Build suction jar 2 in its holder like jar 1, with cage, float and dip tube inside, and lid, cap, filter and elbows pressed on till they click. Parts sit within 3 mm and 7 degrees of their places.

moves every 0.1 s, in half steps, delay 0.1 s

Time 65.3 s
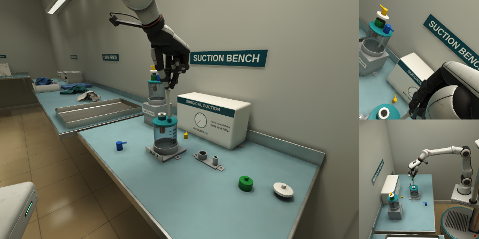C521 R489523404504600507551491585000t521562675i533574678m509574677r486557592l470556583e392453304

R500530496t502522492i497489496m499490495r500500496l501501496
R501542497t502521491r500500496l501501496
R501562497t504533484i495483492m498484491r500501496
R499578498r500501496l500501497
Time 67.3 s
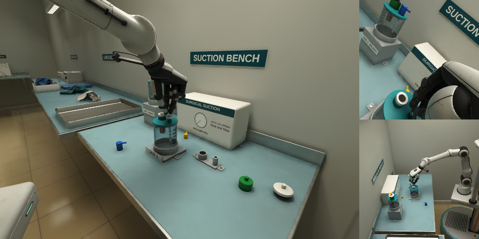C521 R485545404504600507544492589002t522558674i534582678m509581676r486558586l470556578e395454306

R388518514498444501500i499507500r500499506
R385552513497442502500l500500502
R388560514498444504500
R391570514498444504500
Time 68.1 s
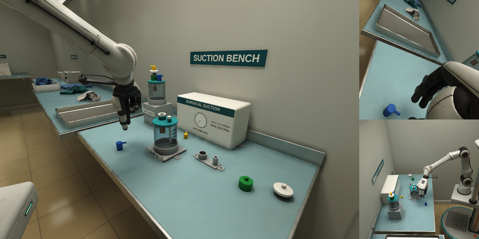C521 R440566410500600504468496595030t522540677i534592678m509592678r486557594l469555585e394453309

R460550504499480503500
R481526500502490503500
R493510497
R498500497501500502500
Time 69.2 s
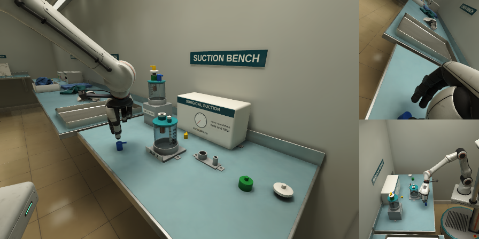C521 R432575411498600504455495589030t522540677i534592678m509592678r486557594l469555585e397455315

hold
hold
R501518497t500498500i500502500m500503500
R501536497
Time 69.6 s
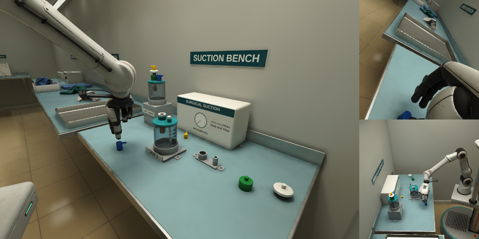C521 R432576411498600504455495589030t522540677i534592678m509592678r486557594l469555585e398455315

R501544497499500498500m500502500
R502540499
R499534498
R499526498
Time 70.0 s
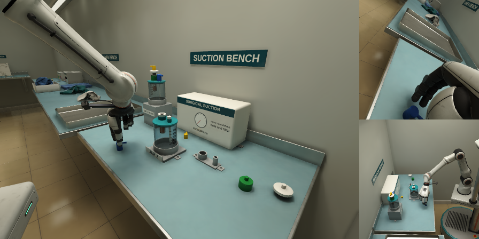C521 R432585411498600503455496589034t522539677i534594678m509595678r486557594l469555585e401457319

R499514498
hold
hold
hold
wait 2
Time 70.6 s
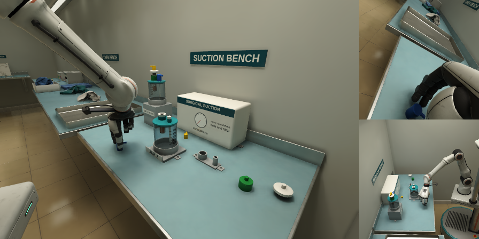C521 R432588411499600503455496589034t522539677i534594678m509595678r486557594l469555585e402458321

R499498498
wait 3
Rt500505500i500494500m500495500
hold
Rt500505500i500493500m500495500
Rt500504500i500493500m500495500
Rt500504500i500493500m500495500
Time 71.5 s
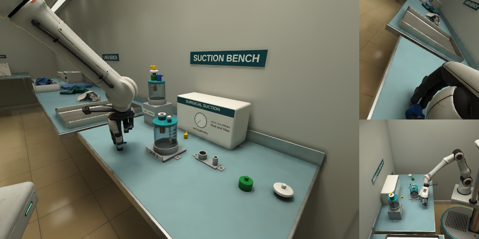C521 R432588411499600503455496589024t522543677i534588678m509590678r486557594l469555585e402458321

Rt500504500i500493499m500495500
Rt500501500i500497499m500499500
Rt500509497i499495498m500497498r500500499l501501499
Rt501516495i498492497m500494497r500500496l501501496
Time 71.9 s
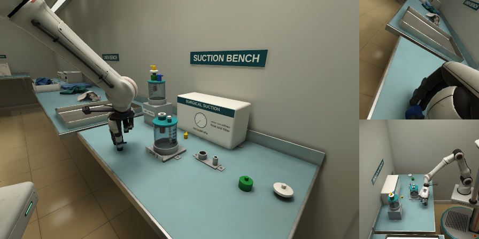C521 R432588411499600503455496589018t521544677i534583679m509586678r486557594l469555585e402458321

Rt502522493i498490496m500492496
R501484497t502520494r500500496l501501496
R501460497i498489497m499491497r500500496l501501496
R507432496500504500500r500500496
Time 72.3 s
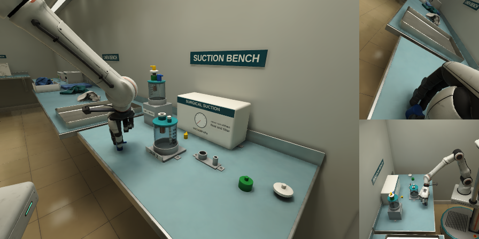C521 R432587411498600503455496589016t521547676i534582678m509585677r486557589l470556581e402458320

R518408496500512500500r500501496l500501497
R533396493500520500500i497489496m500492496r499501496l500501497
R549396491500528500500
R564408488498534501500r499501496l500501497
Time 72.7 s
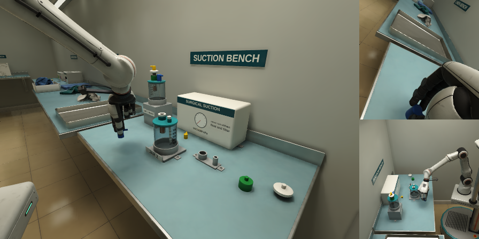C521 R436569411499600504463496593016t521546676i534582679m508585678r486558584l470558576e395454312

R578416489498542501500
R585426489500548500500
R593432486500552500500t503520494r500502499l500501499
R598442483499554498500
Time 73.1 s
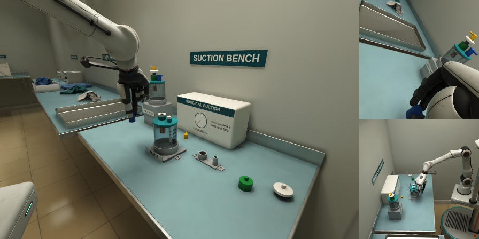C521 R452551409499600504493496600016t521546676i534582678m509585677r486558581l469559573e391453305

R604452485499558498500
R605464486501560497500r500502499
R606476488501558497500
R590492489500548496500
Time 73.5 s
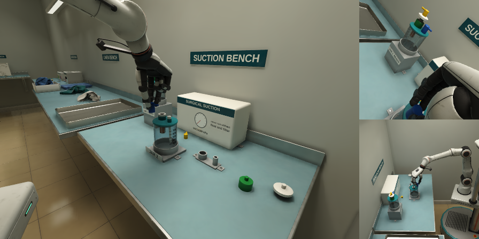C521 R472541406499600504530496595016t522546676i534582678m509584677r486560580l469560573e392453304

R560510491500534496500
R528516496500518496500
R511510498
hold
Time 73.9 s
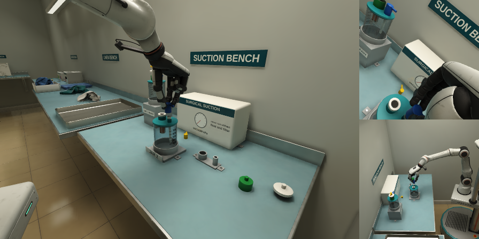C521 R489541404501600504558496581016t522546676i534582678m509584677r486561579l469560572e395453307

hold
hold
hold
hold
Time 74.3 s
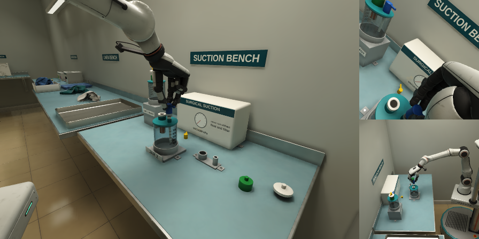C521 R489541404502600503558496581016t522546676i534582678m509584677r486561579l469560572e395453307

R498500497
hold
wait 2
R499510498501502502500
R500520500504502502500
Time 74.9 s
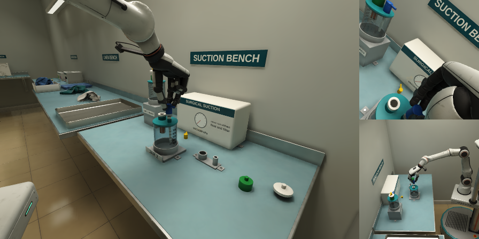C521 R489542404503600503558496581016t522546676i534582678m509584677r486561579l469560572e395453307

R500522500
R499516498
R498508497
hold
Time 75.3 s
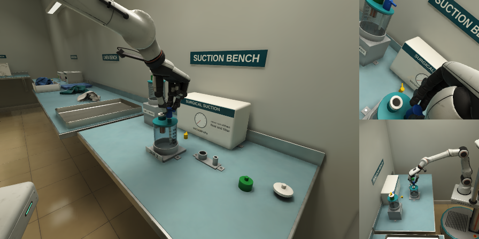C521 R489546405501600505559495580016t522546676i534582678m509584677r486561579l469560572e396454308

hold
hold
hold
R499510498t502525491i498487495m500491496
R499520498t504537485i496481492m499485493r499500500l501499500
